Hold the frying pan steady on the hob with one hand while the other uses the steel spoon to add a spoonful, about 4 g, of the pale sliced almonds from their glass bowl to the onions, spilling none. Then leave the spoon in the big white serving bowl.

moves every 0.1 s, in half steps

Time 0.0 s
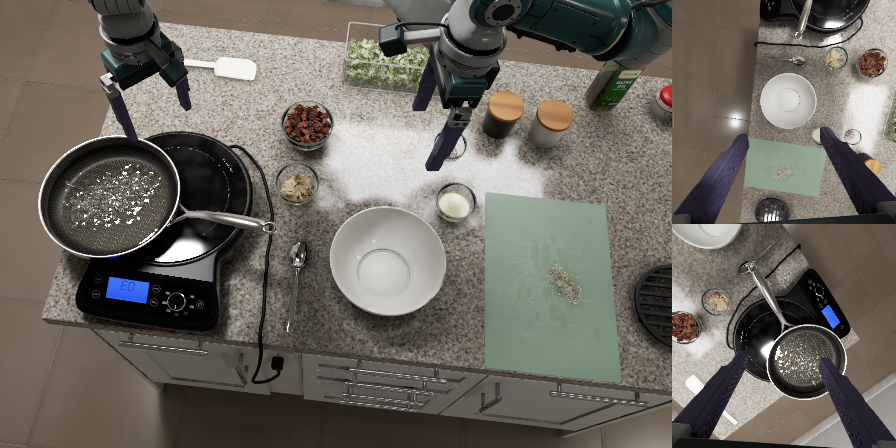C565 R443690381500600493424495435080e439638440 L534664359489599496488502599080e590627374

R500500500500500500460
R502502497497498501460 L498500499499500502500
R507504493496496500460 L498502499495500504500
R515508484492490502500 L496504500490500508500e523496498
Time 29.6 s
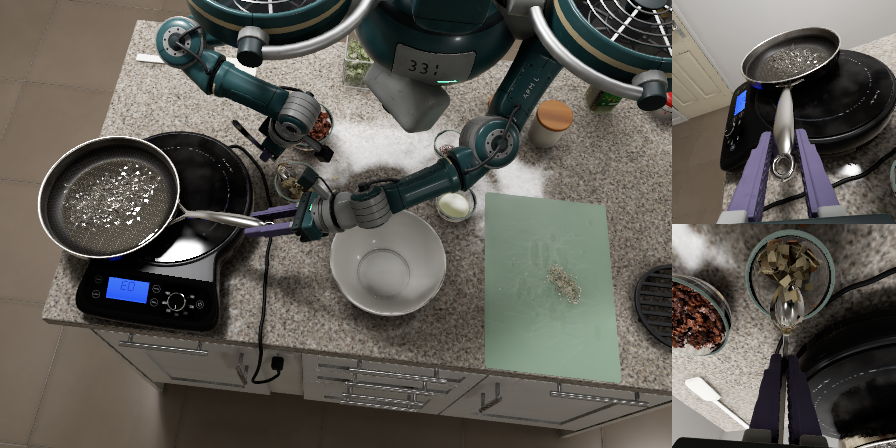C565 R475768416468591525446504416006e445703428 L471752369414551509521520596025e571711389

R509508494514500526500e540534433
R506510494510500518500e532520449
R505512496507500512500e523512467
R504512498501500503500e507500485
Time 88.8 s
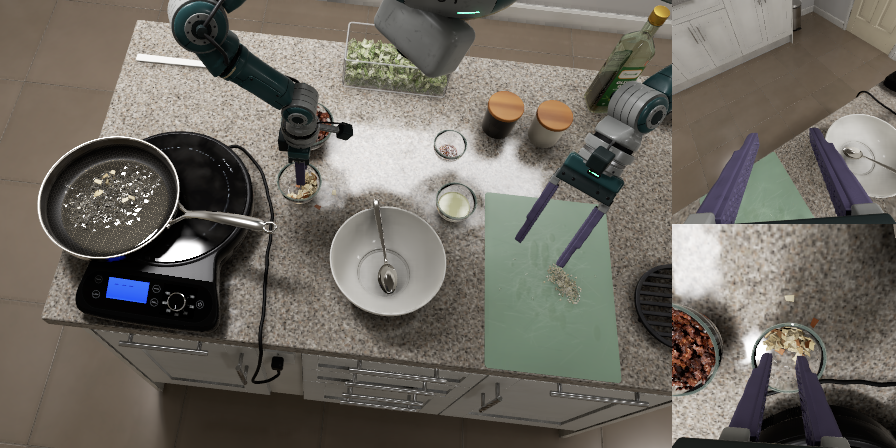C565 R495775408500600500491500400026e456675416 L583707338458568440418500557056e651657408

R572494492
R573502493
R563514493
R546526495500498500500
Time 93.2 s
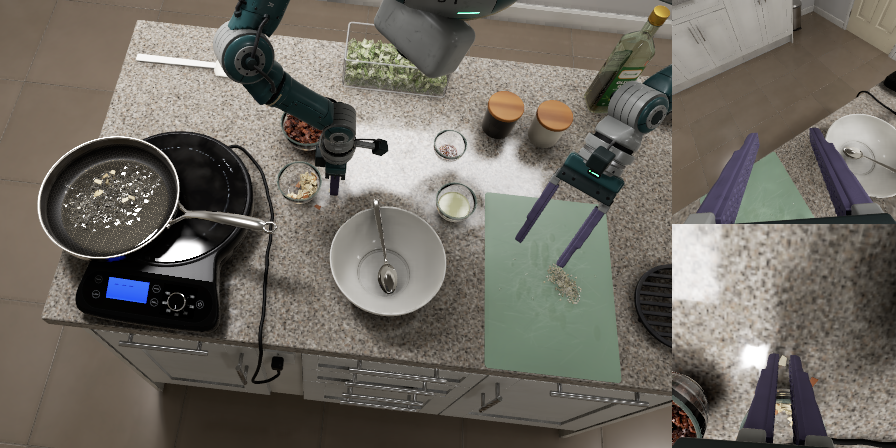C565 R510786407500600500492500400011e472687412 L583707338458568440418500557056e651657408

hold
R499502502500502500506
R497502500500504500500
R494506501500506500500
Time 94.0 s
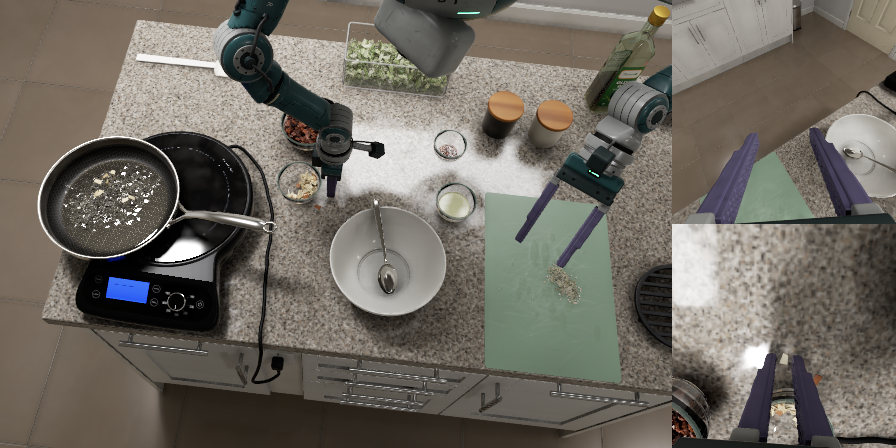C565 R509788408500600500487500401017e471687413 L583707338458568440418500557056e651657408

R497510500
R498508499
R500506500
hold
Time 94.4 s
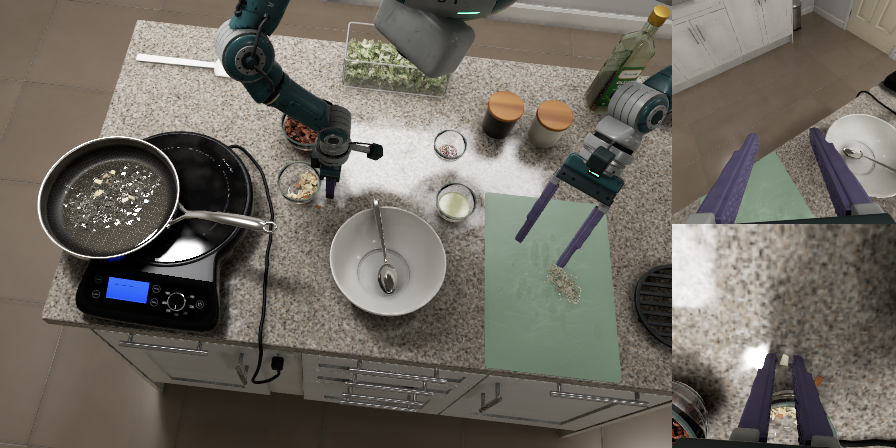C565 R508790408500600500486500401017e472688414 L583707338458568440418500557056e651657408

hold
hold
R502500501500500500497
R502500501500500500496
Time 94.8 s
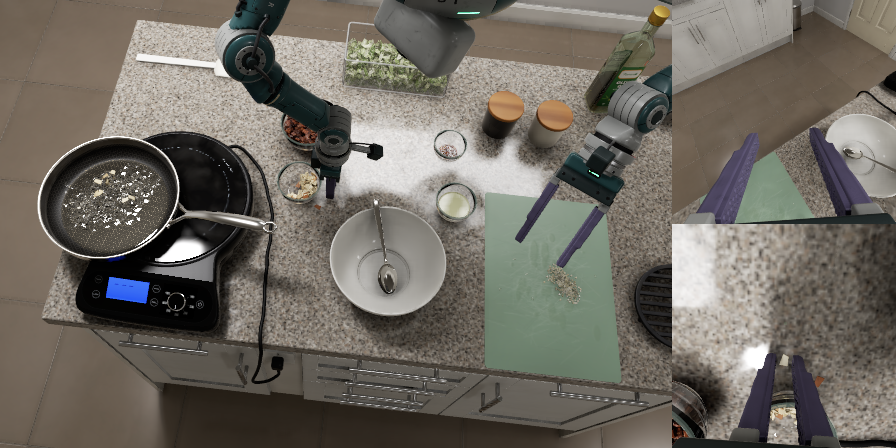C565 R509790408500600500486500401016e472688414 L583707338458568440418500557056e651657408

hold
R500500500500500500497
hold
R500500500500500500497
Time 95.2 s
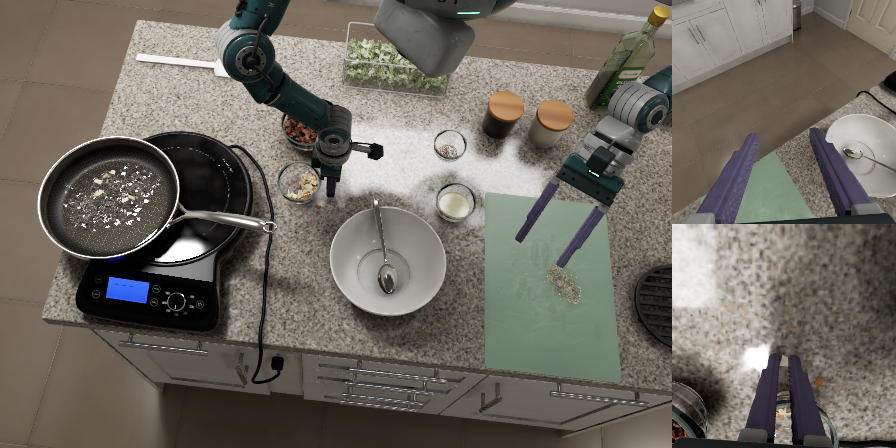C565 R509790408500600500486500401010e472688414 L583707338458568440418500557056e651657408

hold
R498502499500500500505
hold
hold
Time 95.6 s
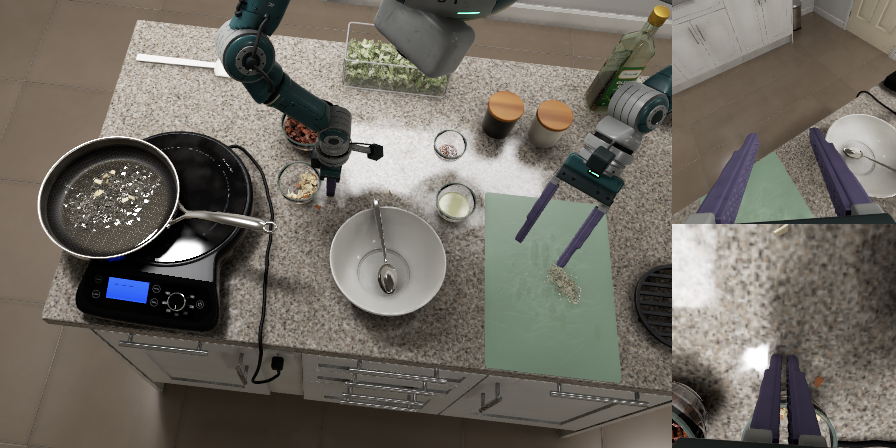C565 R509790407501600500486500401008e472688414 L583707338458568440418500557056e651657408

hold
hold
hold
hold
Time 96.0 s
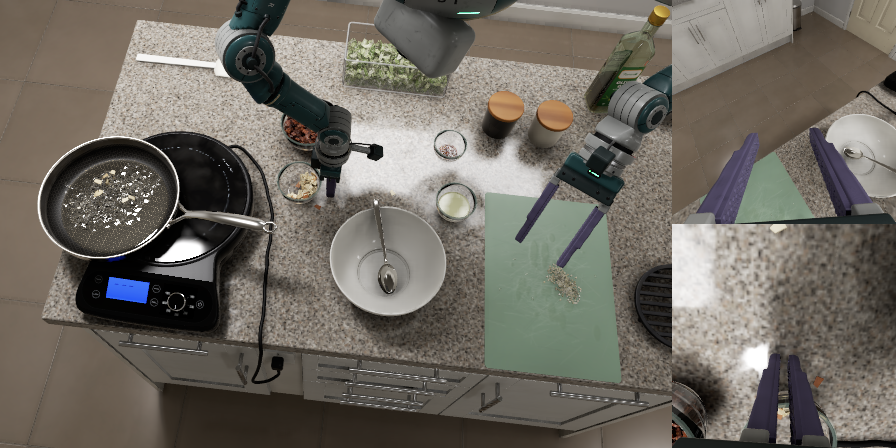C565 R509790407501600500486500401008e472688414 L583707338458568440418500557056e651657408

hold
R502496501502502501512
R504488501
R511478499500506500500
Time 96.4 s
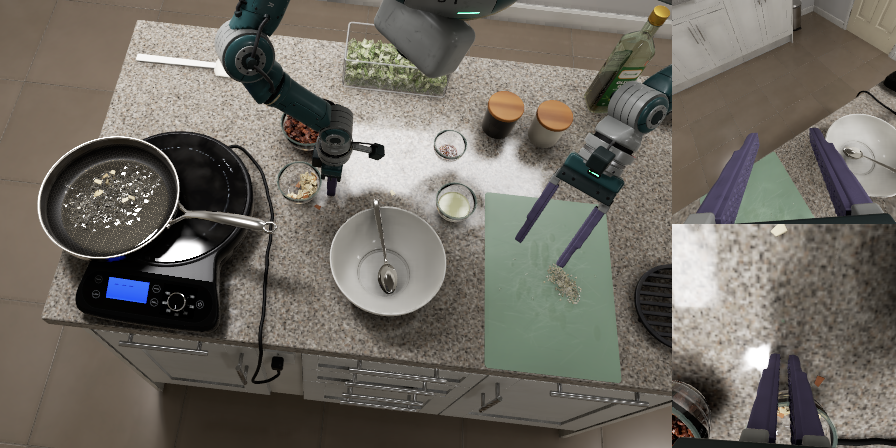C565 R509788408500600500485500401008e472688413 L583707338458568440418500557056e651657408

R517472498500510500500
R531474499500520500500
R542478497500526500500
R556484500500532500500
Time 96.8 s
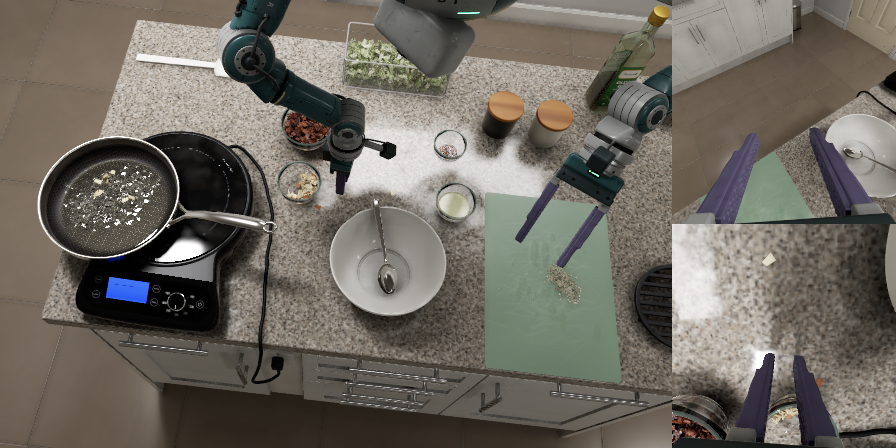C565 R515784408500600500472500404020e472688413 L583707338458568440418500557056e651657408

R561488499500536500500
R563490500500538500500
R560490501500538500500
R560492501500538500500e544516498
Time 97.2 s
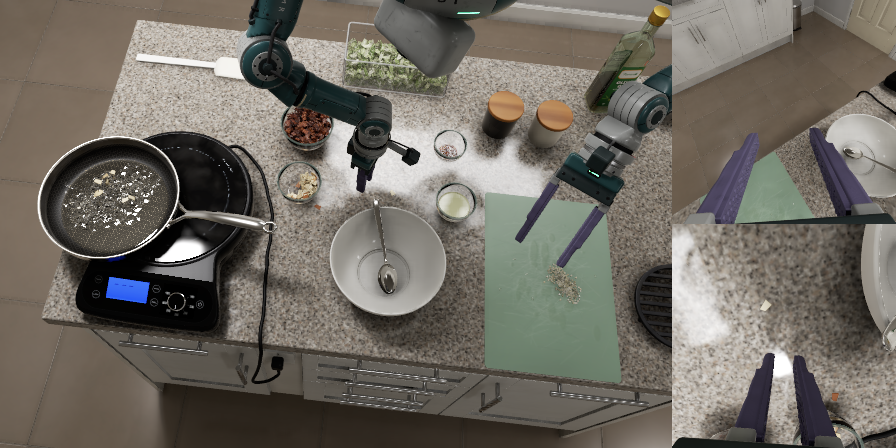C565 R527782408500600500449500414020e479692413 L583707338458568440418500557056e651657408

R558496499500538500500
R555506497500538500500
R548516499500536500500
R543526500500536500500
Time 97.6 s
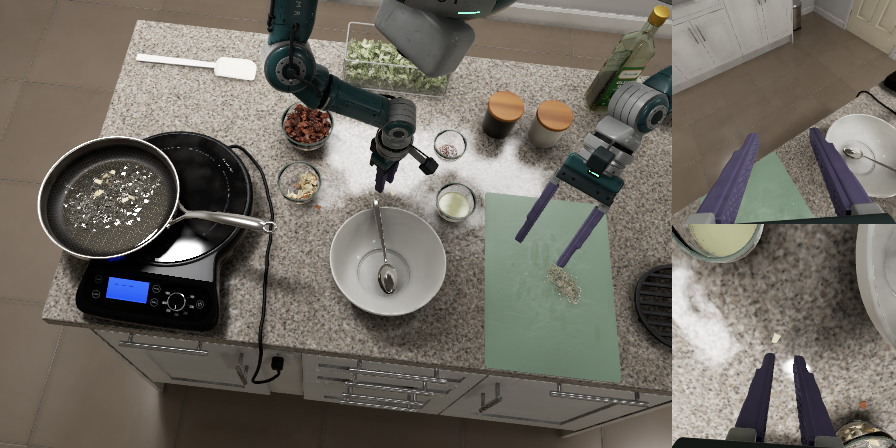C565 R537783408500600501429500429020e489695414 L583707338458568440418500557056e651657408

R536530500498532499500
R525526497498526499500
R517520498498518499500
R508510499
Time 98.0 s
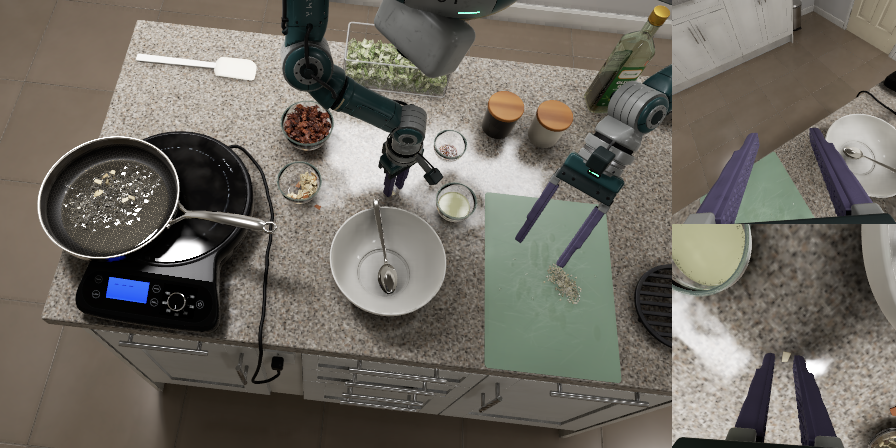C565 R542788408500600500419500441020e496698417 L583707338458568440418500557056e651657408

hold
R500500500500500500500
hold
hold
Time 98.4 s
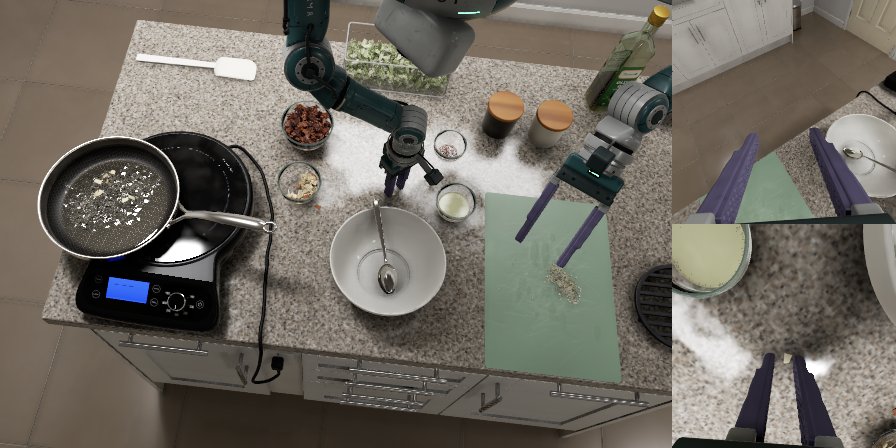C565 R542788408500600500419500442020e496698418 L583707338458568440418500557056e651657408

R498500496500502500500
R499502492500504500500
R499506489
R500508493500504500500
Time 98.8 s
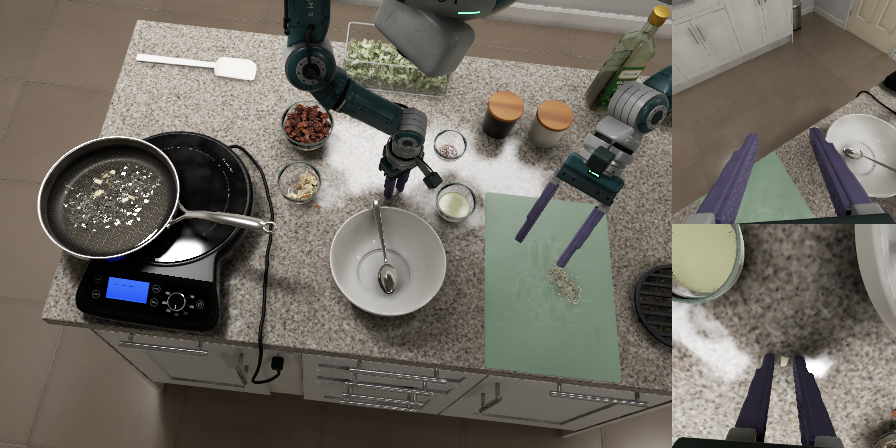C565 R542789406500600500418500443020e497698417 L583707338458568440418500557056e651657408

R499508494
R501506498
hold
hold
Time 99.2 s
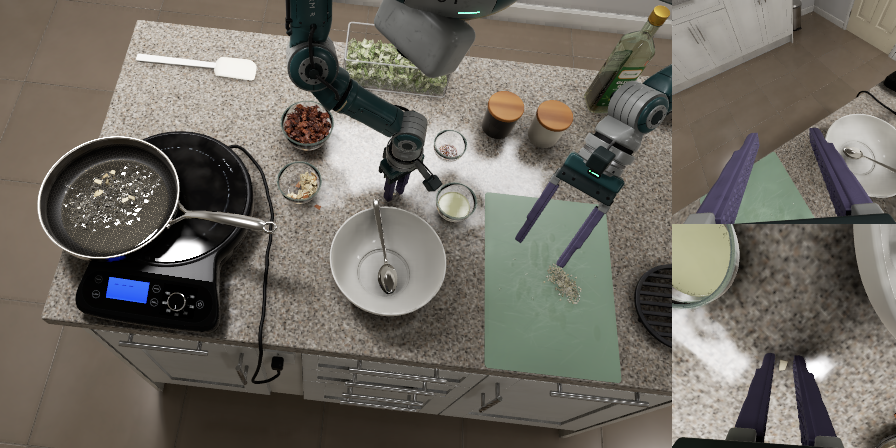C565 R542790406500600500417500444020e498698418 L583707338458568440418500557056e651657408

hold
R500500500500500500497
R500500500500500500496
hold
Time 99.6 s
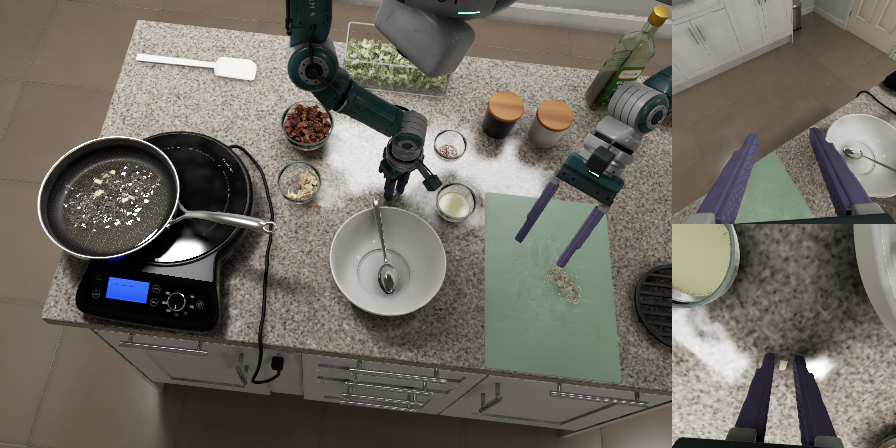C565 R542790406500600500417500444020e498698418 L583707338458568440418500557056e651657408

hold
hold
R500500500500500500497
hold
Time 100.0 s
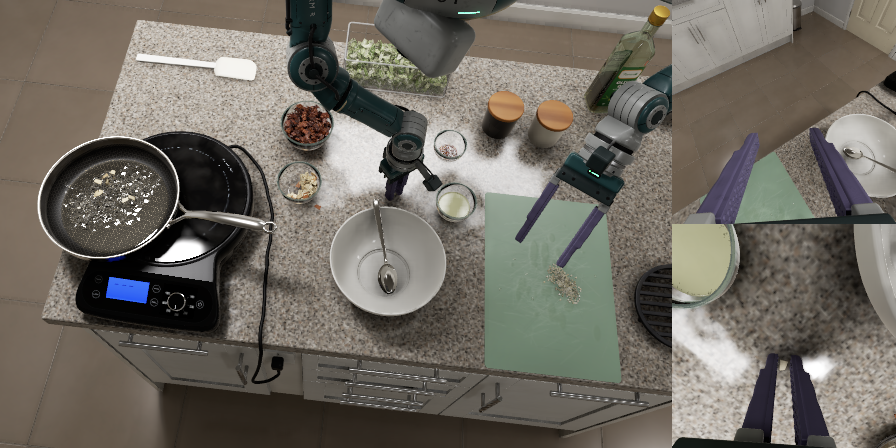C565 R542790406500600500417500444013e498698418 L583707338458568440418500557056e651657408

R500500500500500500497
hold
hold
hold
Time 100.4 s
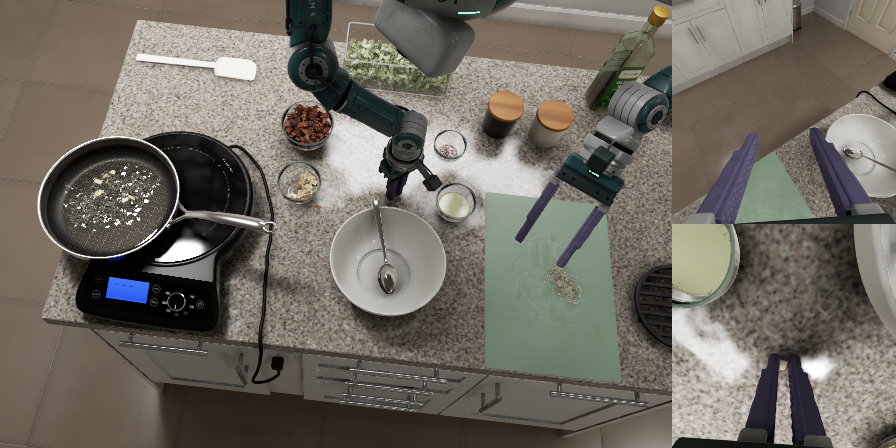C565 R542790406500600500417500444010e498698418 L583707338458568440418500557056e651657408

R499498502
R499494502
R498490499
R500490497
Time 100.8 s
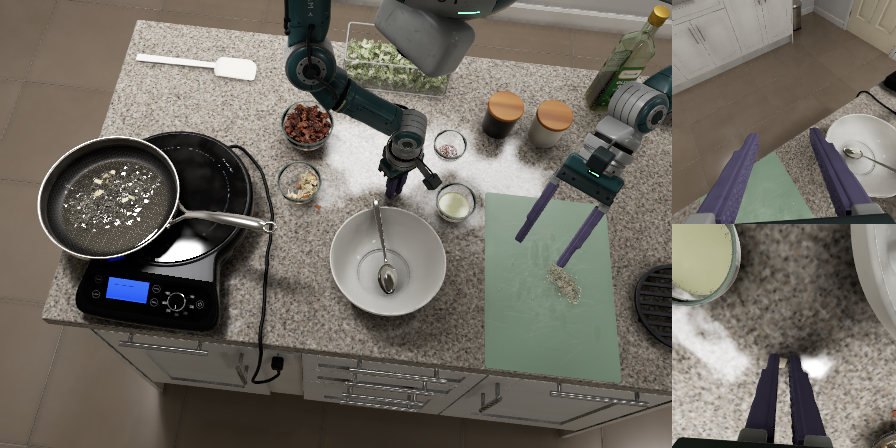C565 R542789406500600500417500444010e497698417 L583707338458568440418500557056e651657408

hold
hold
hold
R500500500499500502503
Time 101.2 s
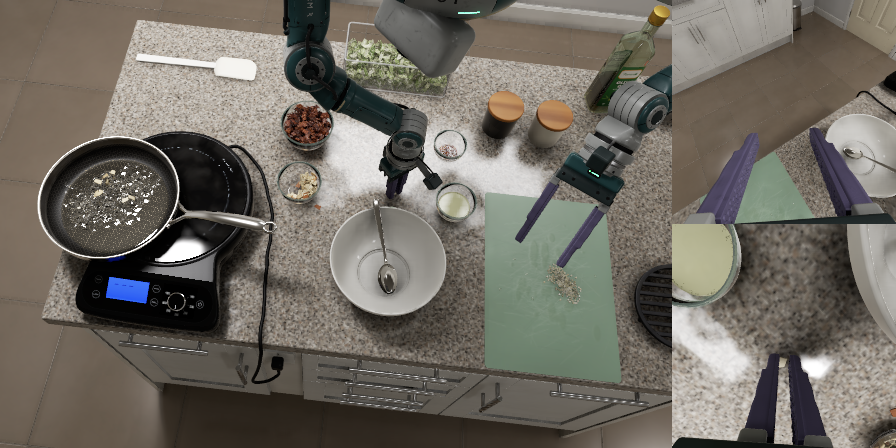C565 R542788406500600500417500444010e497698417 L583707338458568440418500557056e651657408

R502502501
hold
R502504501
R500506500
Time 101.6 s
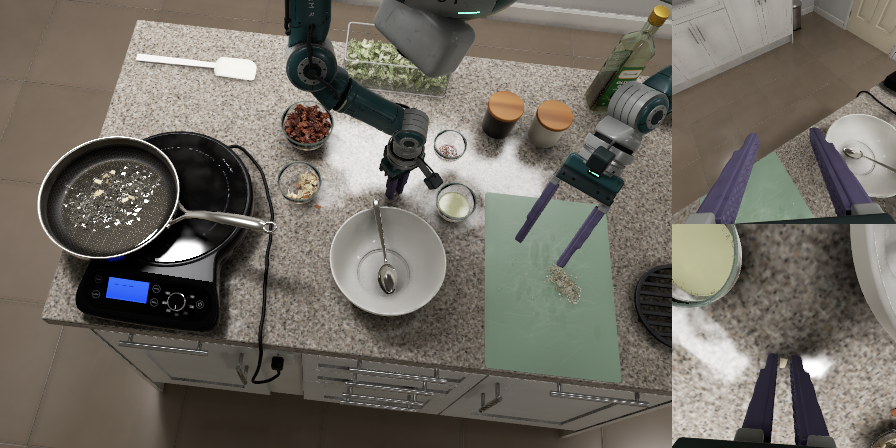C565 R542789406500600500417499444013e497698417 L583707338458568440418500557056e651657408

R500508500500502500500
R500506500
R500504500
hold
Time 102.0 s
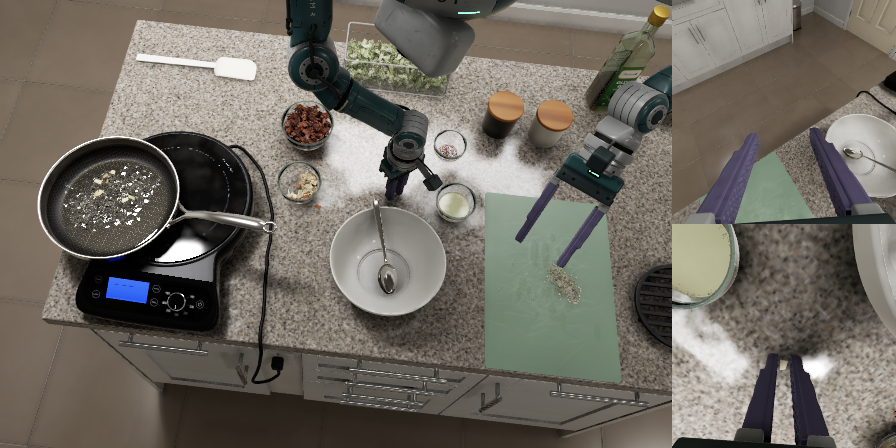C565 R542790406500600500416499445013e498698418 L583707338458568440418500557056e651657408

R500502500
hold
R500500500500500500496
hold
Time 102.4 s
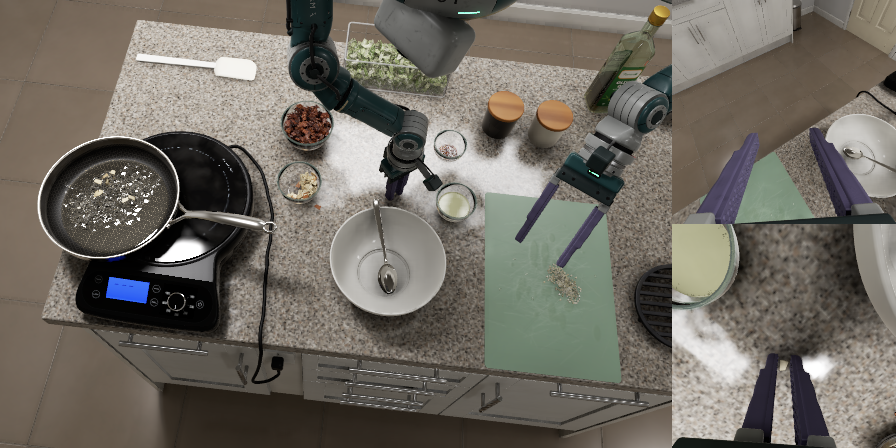C565 R542790406500600500416500445013e498698418 L583707338458568440418500557056e651657408

hold
hold
hold
hold
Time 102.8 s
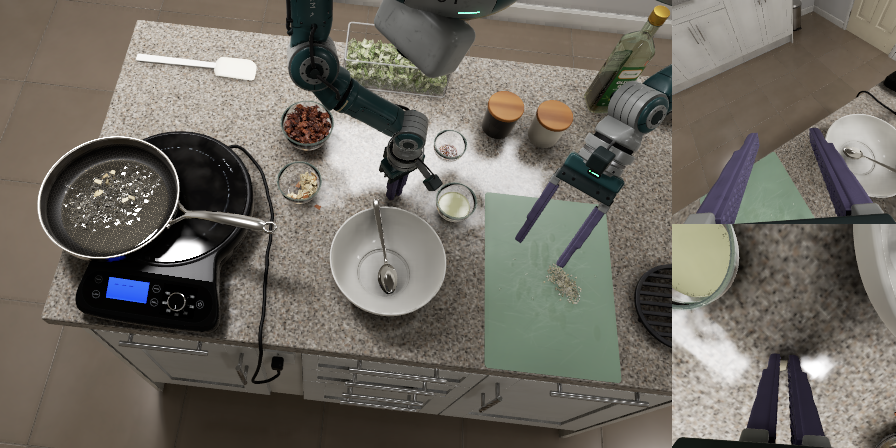C565 R542790406500600500416500445009e498698418 L583707338458568440418500557056e651657408

hold
R500498500
R500494500
R500490500
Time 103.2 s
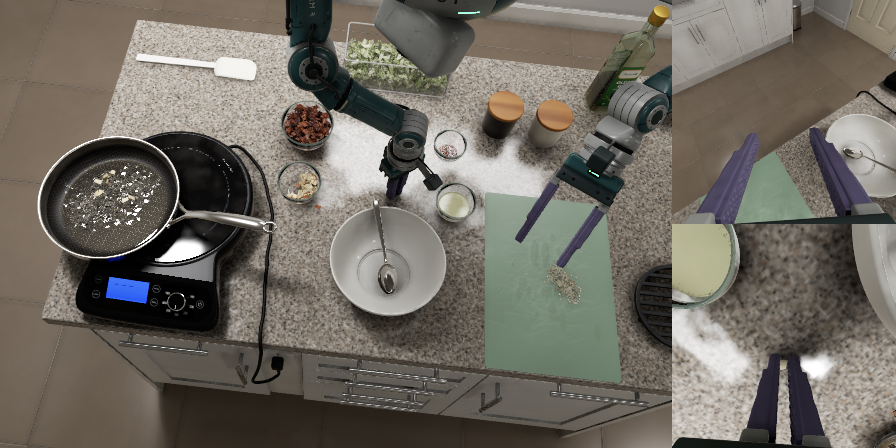C565 R542789406500600500416499445009e498698418 L583707338458568440418500557056e651657408

R500490500
hold
hold
hold
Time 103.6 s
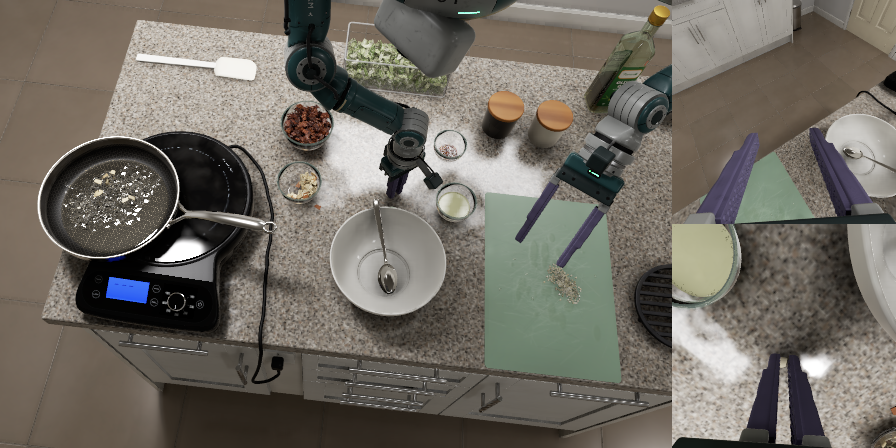C565 R542788406500600500416499445009e497698417 L583707338458568440418500557056e651657408

R500500500500498500505
R502502501
hold
R502504501
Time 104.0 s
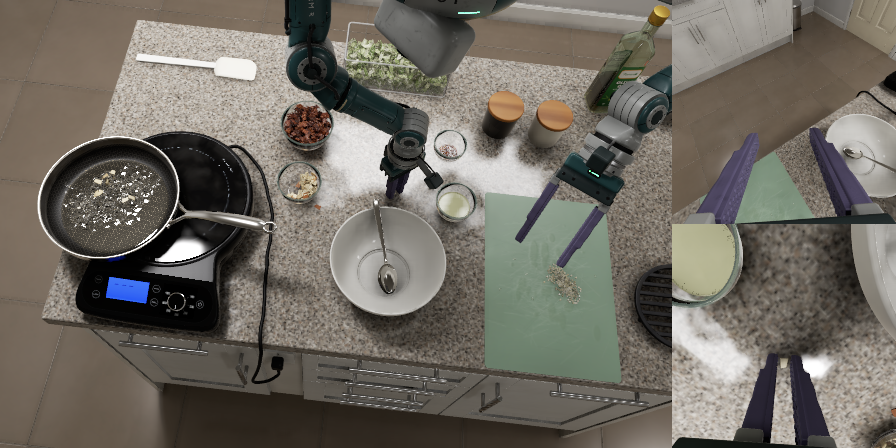C565 R542788406500600500417499444014e497698417 L583707338458568440418500557056e651657408

R500506500
R500510500
R500510500
R500508500
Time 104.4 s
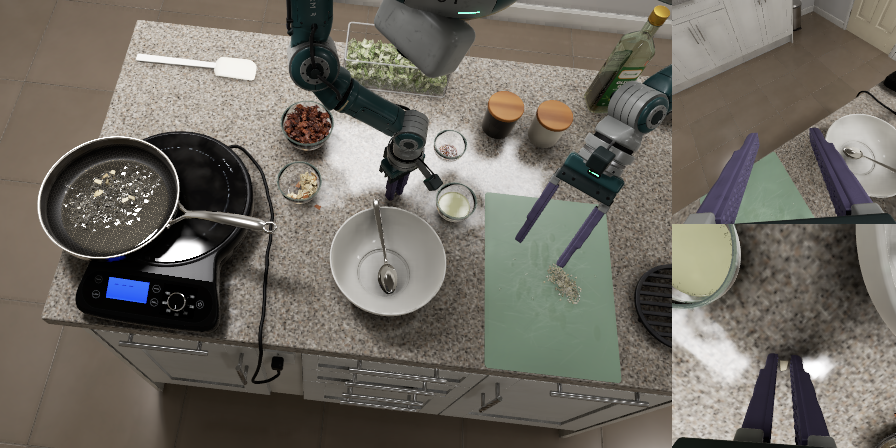C565 R542790406500600500417500444013e498698418 L583707338458568440418500557056e651657408

hold
hold
hold
R500502500500500500497
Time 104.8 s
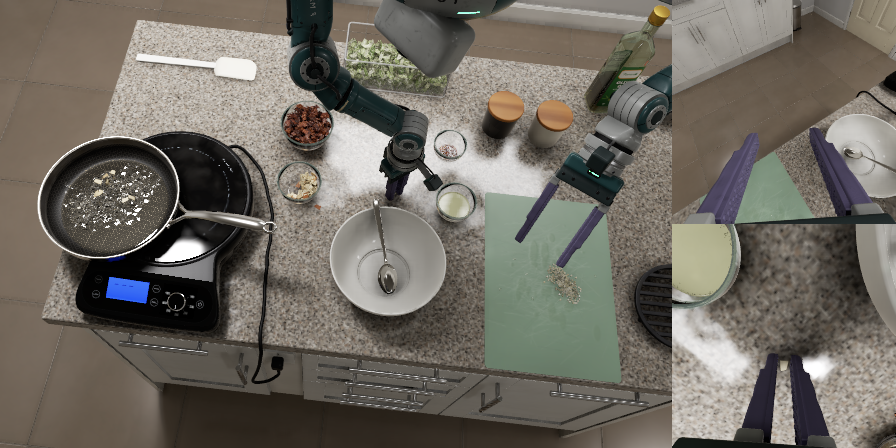C565 R542790406500600500417500444013e498698418 L583707338458568440418500557056e651657408

hold
hold
hold
hold
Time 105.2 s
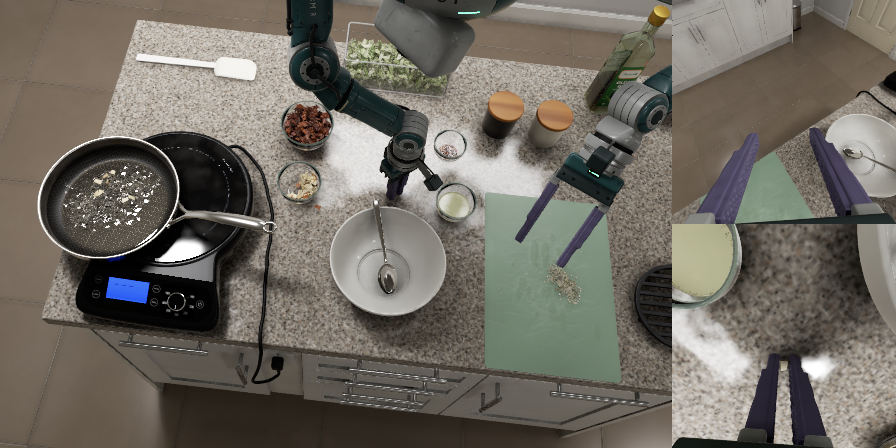C565 R542790406500600500417500444011e498698418 L583707338458568440418500557056e651657408

R498502499500500500497
hold
R498500499500500500504
R497496500
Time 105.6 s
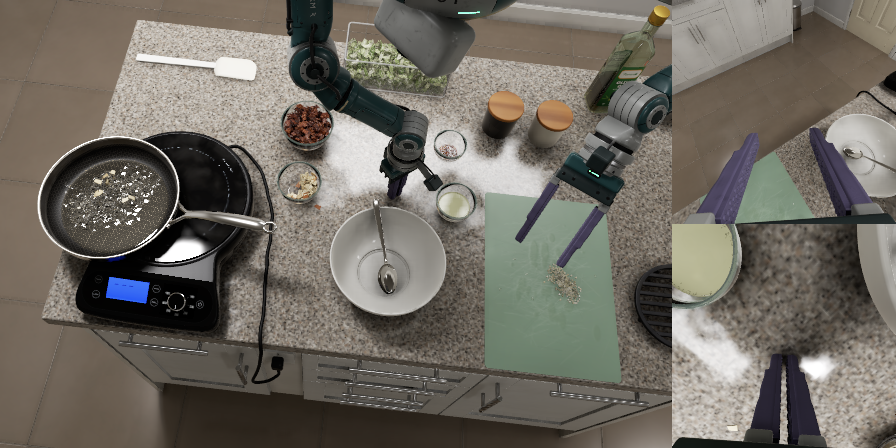C565 R542790406500600500417500444005e498698418 L583707338458568440418500557056e651657408

R497492500
R500488500
R501490498
hold
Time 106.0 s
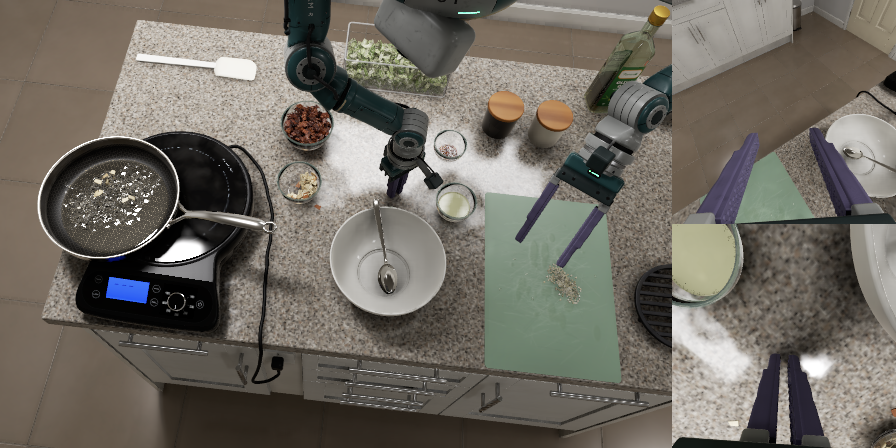C565 R542788406500600500417500444008e497698417 L583707338458568440418500557056e651657408

hold
hold
R500490500500500500540
R497478500500500500540
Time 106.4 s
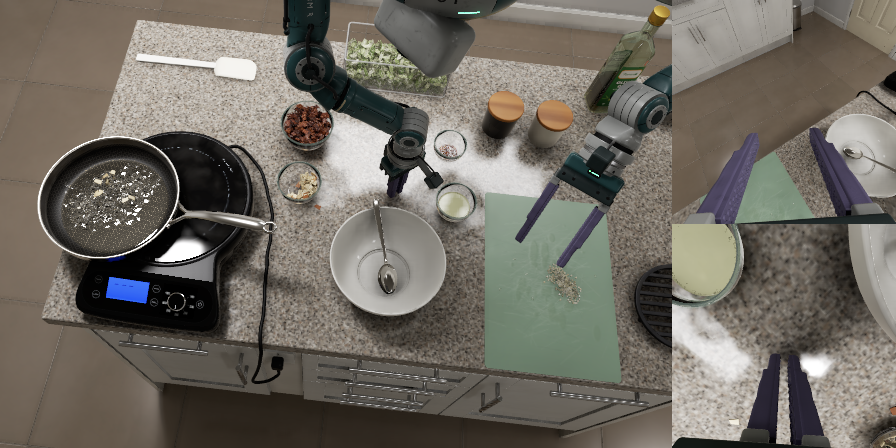C565 R542787406500600500417500444008e497698417 L583707338458568440418500557056e651657408

R496456499500502500540
R492436497500502500539
R494416495500504500500
R490406490502506501500
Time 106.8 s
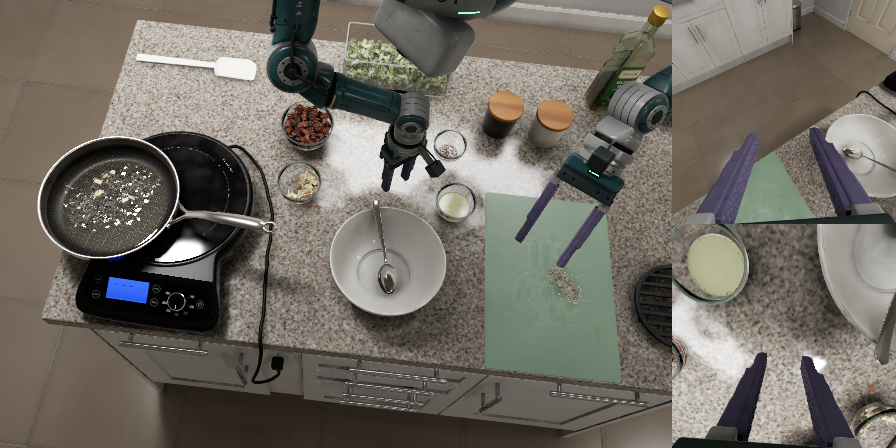C565 R541774405500600500416500446042e490695415 L583707338458568440418500557056e651657408

R489402481503508502500
R486404469506510505500
R485410453511514506500
R483416439515518507500
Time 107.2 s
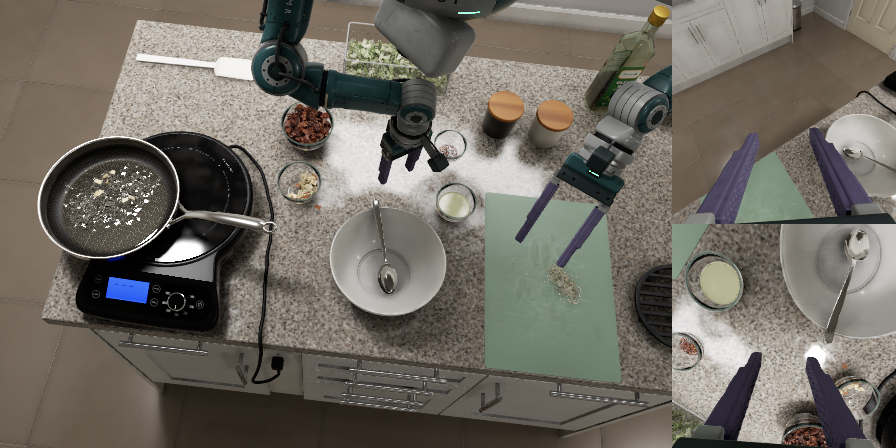C565 R538756399498600504412500453050e486691409 L583707338458568440418500557056e651657408

R482418428517520508500
R483420427518522509500
R485426431517520508500
R487438442514516505500
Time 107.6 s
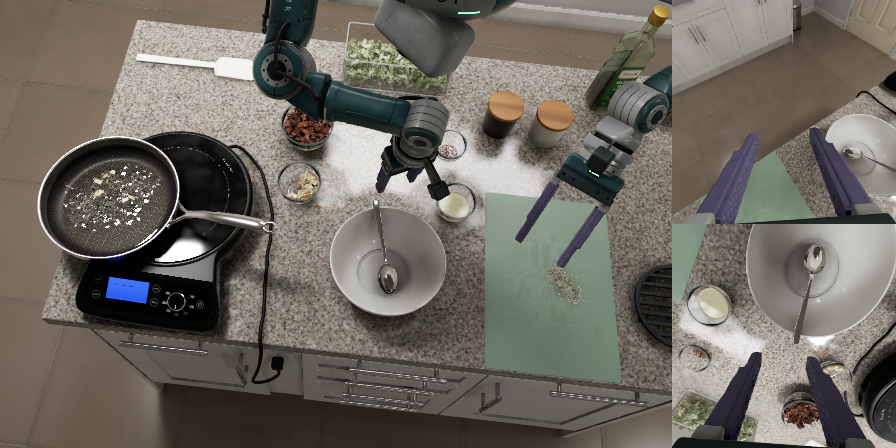C565 R536741385494599516406500465050e488683400 L583707338458568440418500557056e651657408

R490454457509512505500
R492470471506508502500e508472476
R498486486503504502500e504480485
R496496495
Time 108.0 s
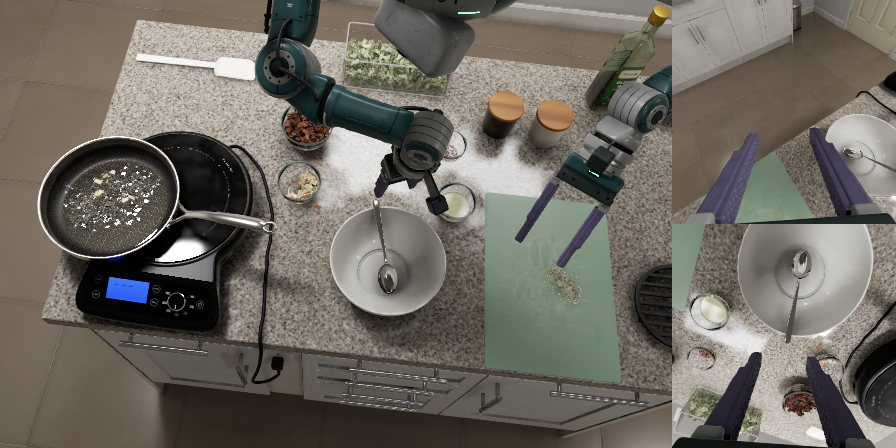C565 R535736380494598520405500469050e490677395 L583707338458568440418500557056e651657408

hold
hold
R500500500
hold
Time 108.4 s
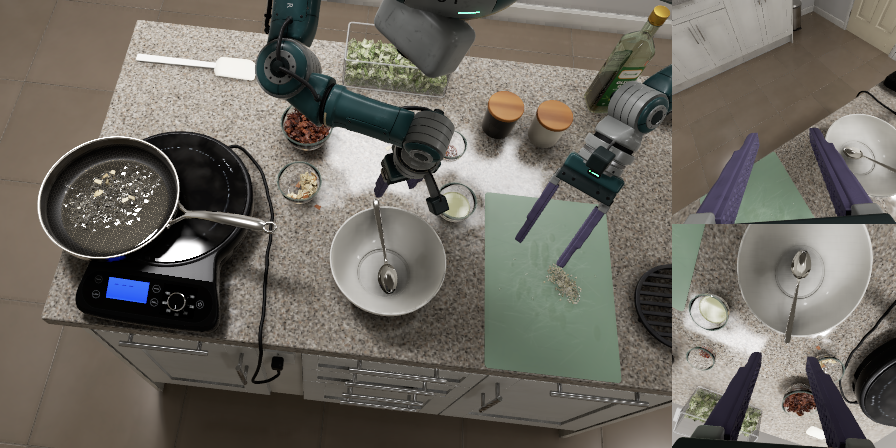C565 R535736380493598520405500469050e490677395 L583707338458568440418500557056e651657408

hold
hold
hold
hold
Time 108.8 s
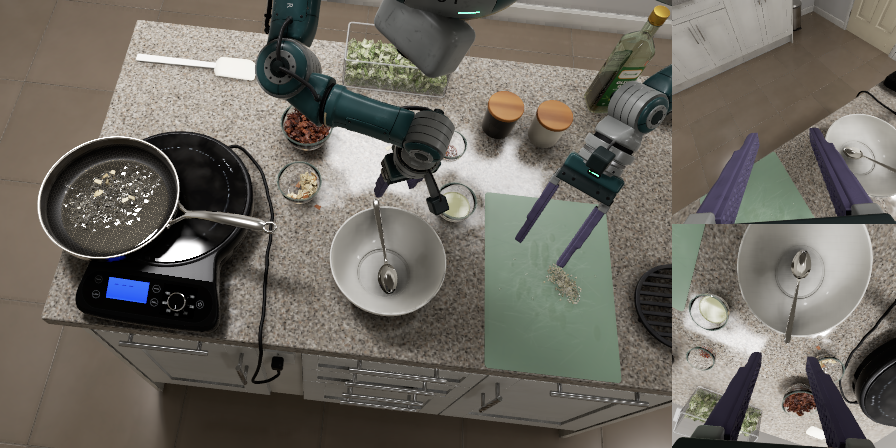C565 R535736380493598520405500469050e490677395 L583707338458568440418500557056e651657408

hold
hold
hold
hold
